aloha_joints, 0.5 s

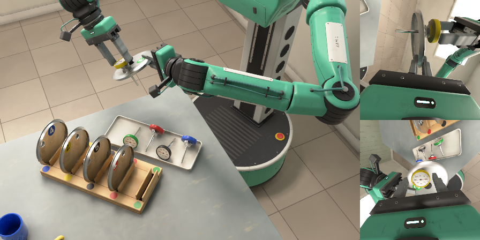R joints 105 24 -103 75 -44 69 -152, 662 -14 314, -16 56 -82, 19 -79 -58, 66. L joints 75 43 -75 100 133 -45 35, 590 25 299, -4 -94 -35, 3 -35 94, 11. Torso joints 648. Camera 1144 724 1095, -45 -45 -77, -72 70 1
[1.314, 0.755, -1.308, 1.752, 2.318, -0.794, 0.614, 0.10, 1.830, 0.424, -1.791, 1.311, -0.773, 1.208, -2.646, 0.60, 0.648]

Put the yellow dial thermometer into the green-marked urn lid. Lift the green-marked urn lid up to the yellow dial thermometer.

[1.311, 0.756, -1.305, 1.754, 2.319, -0.791, 0.610, 0.00, 1.830, 0.432, -1.794, 1.327, -0.778, 1.196, -2.633, 0.44, 0.648]
